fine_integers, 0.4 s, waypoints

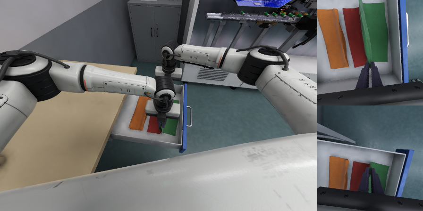R 558 -136 817, 0 0 -100, -31 -95 0, 7. L 352 -66 817, 0 0 -100, -32 -95 0, 8. Base. Head -10 56. Camera 140 -12 1311, 55 -10 -83, -17 -98 0
55774,-13597,81722,30999,-4970,-53,741,35221,-6607,81664,-30975,5105,32,828,0,0,0,-1756,9764

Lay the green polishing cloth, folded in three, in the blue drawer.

54786,-16489,80254,30976,-5106,85,716,34211,-9535,80273,-30996,4969,32,672,1,7,3,-1759,9739
